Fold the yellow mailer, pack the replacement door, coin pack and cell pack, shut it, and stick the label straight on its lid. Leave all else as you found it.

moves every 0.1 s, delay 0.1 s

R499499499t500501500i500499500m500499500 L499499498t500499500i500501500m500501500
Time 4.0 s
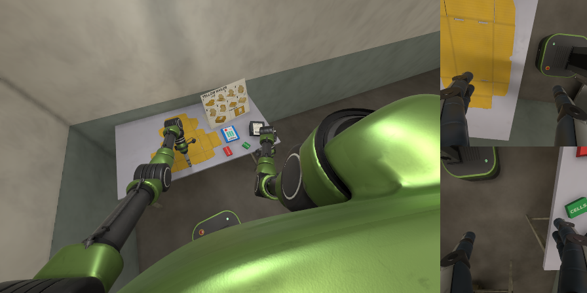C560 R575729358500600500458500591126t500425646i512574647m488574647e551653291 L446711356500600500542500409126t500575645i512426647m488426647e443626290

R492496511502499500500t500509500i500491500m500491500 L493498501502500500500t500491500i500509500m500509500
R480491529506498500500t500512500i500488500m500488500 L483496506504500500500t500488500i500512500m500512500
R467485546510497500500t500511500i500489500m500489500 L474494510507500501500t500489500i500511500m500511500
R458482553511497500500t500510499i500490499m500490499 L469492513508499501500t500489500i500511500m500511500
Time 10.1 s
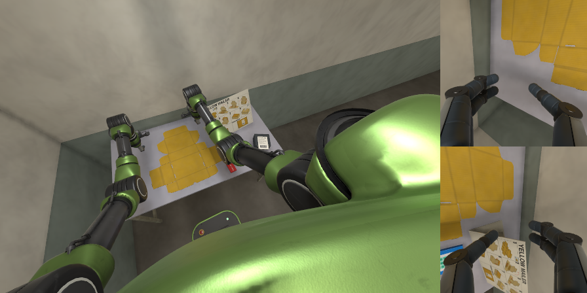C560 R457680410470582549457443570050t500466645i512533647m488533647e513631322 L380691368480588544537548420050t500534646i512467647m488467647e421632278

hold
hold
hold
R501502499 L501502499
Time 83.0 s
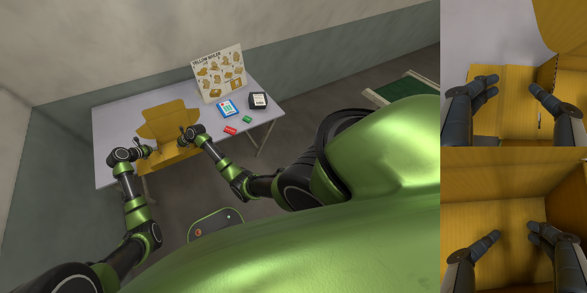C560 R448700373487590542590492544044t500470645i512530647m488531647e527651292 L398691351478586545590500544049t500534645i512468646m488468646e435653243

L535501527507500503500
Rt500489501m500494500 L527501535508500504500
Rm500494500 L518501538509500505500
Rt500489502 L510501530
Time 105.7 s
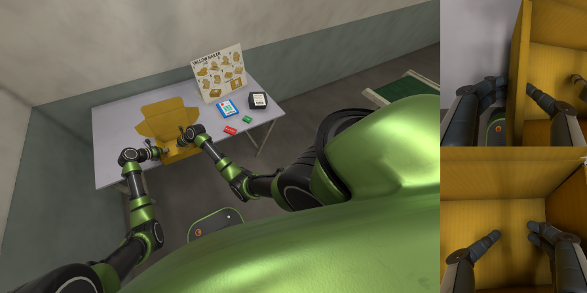C560 R447700373487589543589492544043t500470645i512530646m488530646e526651292 L412699351490592537592493540024t500524645i512484644m488484644e436653245

L499521499489499525500i500503499m500503499
L497519498491499518500t500485496i500504499m500504499
Li500506499m500505499
Lt500486497i500509498m500507498
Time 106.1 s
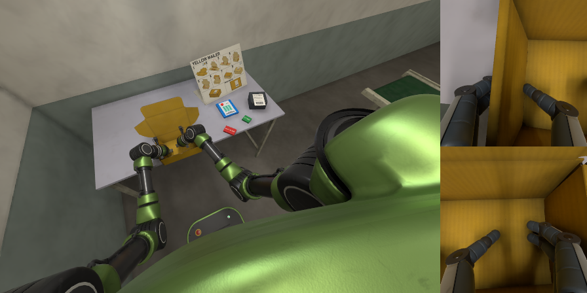C560 R446700374486589543590493544044t500469645i512530646m488529646e525651293 L412700352471591531591515540024t500522642i512480645m488482645e437653247

Lt500486497i500510497m500508497
Lt500485497m500509497
hold
L493517495498500501500t500485497i500511496m500510497
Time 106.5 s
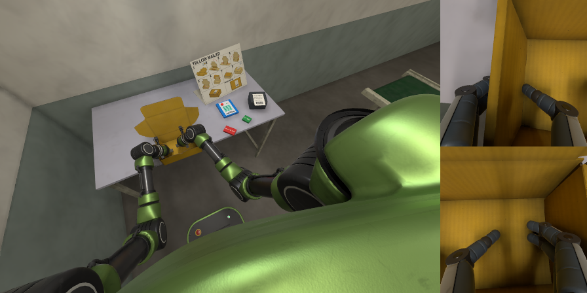C560 R447700373486589543590492544044t500469645i512530646m488530646e526651292 L412700352471591530590516540022t500521642i512481645m488482645e438653247

L493512495501500494500
L492507495504500485500t500484496i500512496m500511496
L492501495507500479500
L492496495509500475500t500482494i500511496m500510496
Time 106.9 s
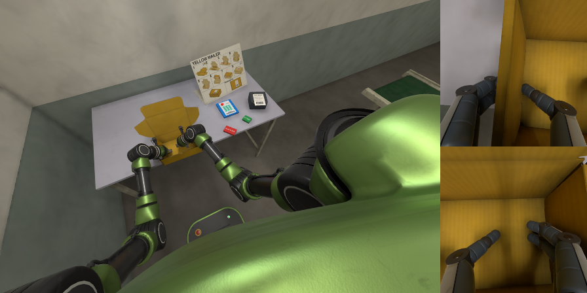C560 R447700373487590543590492544043t500470645i512530646m488530646e526651292 L412701351483592534592502540017t500519643i512486644m488486644e437653245

L494490496510500474500t500481493i500511497m500510497
L496486497510500475500t500481492m500510497
L498486498508500482500t500485494i500510497m500512496
L499490500504500492500t500484494i500511496m500514495
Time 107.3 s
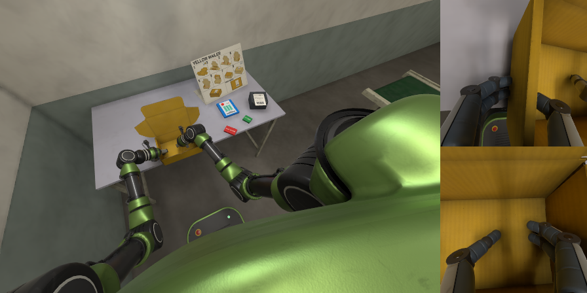C560 R448700373487590542589492544043t500471645i512530646m488531646e527651291 L412699350505590543589476539006t500512641i512490643m488488644e435653244

L500498501498500506500t500483492i500512495m500516493
L502505502493500518500t500481491i500513495m500518493
L503510502490500525500t500480490i500514494m500519492
L503515501489500527500t500480490i500515494
